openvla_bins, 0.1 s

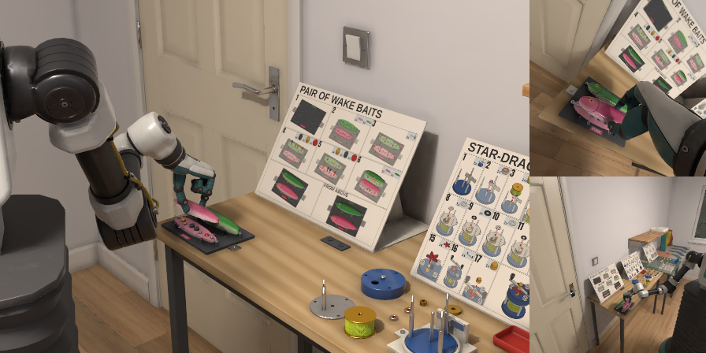R -156 62 1866, 2 93 38, 79 -25 56, 15, tips 15 25 124, 15 66 125, 7 45 62, -10 43 56, -22 42 51. Base. Camera 837, -2 -93 -38

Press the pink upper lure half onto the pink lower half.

128 129 128 128 128 128 1 128 128 128 128 128 128 128 128 128 128 128 128 128 128 128 128 128 128
